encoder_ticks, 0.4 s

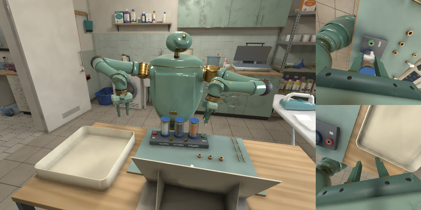R joints 123 58 -118 121 127 -94 48, 408 -265 1048, 2 0 -100, 63 -78 1, 39. L joints 81 66 -74 140 121 -104 -159, 326 212 1022, 3 -17 -98, 100 9 1, 34. Torso joints 354. Base. Camera 1211 115 1479, -90 -19 -40, -21 98 0
3453,2705,701,3424,3491,984,2591,39,2966,2795,1201,3641,3421,868,236,34,354,0,0,2048

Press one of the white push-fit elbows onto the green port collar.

3452,2705,701,3424,3491,984,2592,39,2926,2792,1170,3628,3353,908,207,25,354,0,0,2048
